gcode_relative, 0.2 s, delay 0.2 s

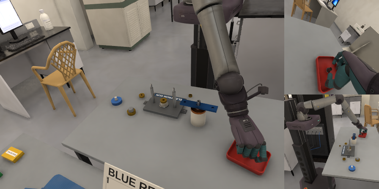R 586 417 26, 4 6 -100, 66 75 7, 19, tips 17 22 106, 17 70 108, 7 43 70, -10 42 61, -22 40 56. Base. Camera 1027 426 578, -58 -56 -60, -60 79 -15

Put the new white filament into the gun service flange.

G91 G1 X-0.2 Y-26.6 Z32.9 A0.0 B0.0 C-0.7 S20.2
M100 (middle) 0.0 -0.2 1.2
M100 (ring) 0.0 -0.3 1.2
M100 (little) -0.4 0.0 1.2
